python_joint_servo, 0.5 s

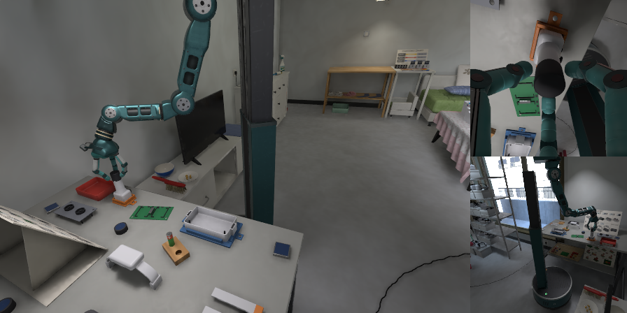R joints -7 13 82 23 -64 141, 504 89 140, -1 -2 -100, -75 -66 2, 43, tips 0 -30 152, 26 15 152, -26 15 152. Torso joints 834. Base. Camera 130 938 601, -13 -87 -47, -98 18 -6
arm.servo_j([-0.121, 0.235, 1.423, 0.408, -1.109, 2.455])
arm.gripper.move(0.043)
arm.move_thumb(0.000, -0.030, 0.152)
arm.move_index(0.026, 0.015, 0.152)
arm.move_middle(-0.026, 0.015, 0.152)
torso.move(0.834)
base.move(0.000, 0.000, 0.000)

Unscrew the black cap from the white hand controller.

arm.servo_j([-0.119, 0.244, 1.404, 0.418, -1.114, 2.427])
arm.gripper.move(0.032)
arm.move_thumb(0.000, -0.022, 0.152)
arm.move_index(0.021, 0.012, 0.152)
arm.move_middle(-0.022, 0.012, 0.152)
